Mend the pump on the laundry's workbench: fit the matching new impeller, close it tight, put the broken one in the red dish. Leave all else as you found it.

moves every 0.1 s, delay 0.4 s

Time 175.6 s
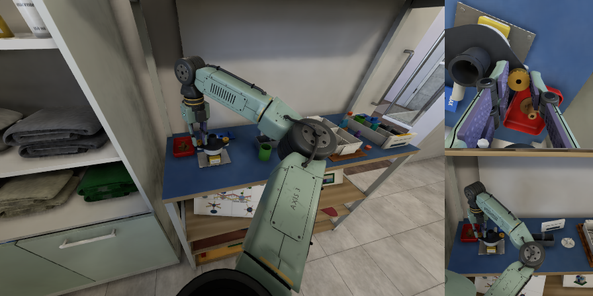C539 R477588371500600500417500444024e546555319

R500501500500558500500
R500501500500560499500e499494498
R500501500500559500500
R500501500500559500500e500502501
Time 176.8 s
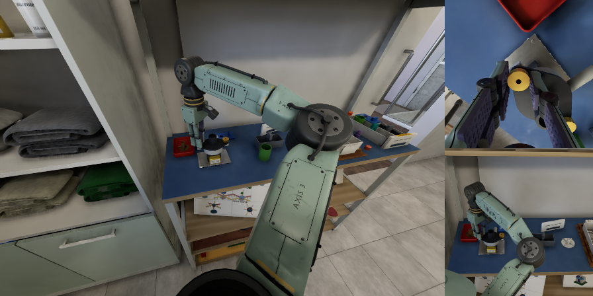C539 R477588370500600500558500582024e545544314

R500501501500559500500
R500501501500559500500e501503501
R500501501500559500500
R500501501500559500500e501503501
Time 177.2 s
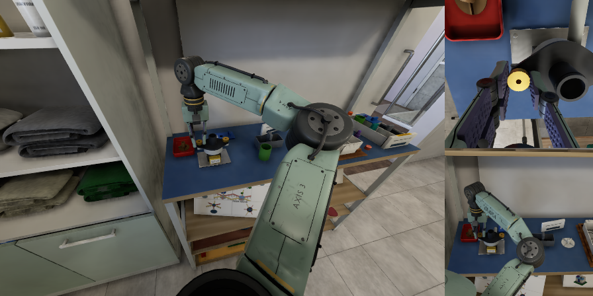C539 R477588370500600500600500506024e545544314

R500501501501559500500
R500501501500558500500
R500501501500556500500
R501501500500543499500
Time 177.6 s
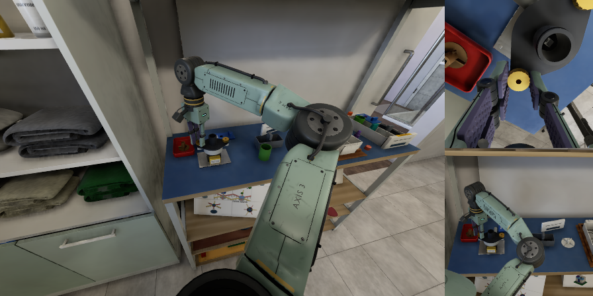C539 R477588370500600499567500426024e545544314

R501501500500530499500
R501501500500515500500
R500501500500504500500
hold
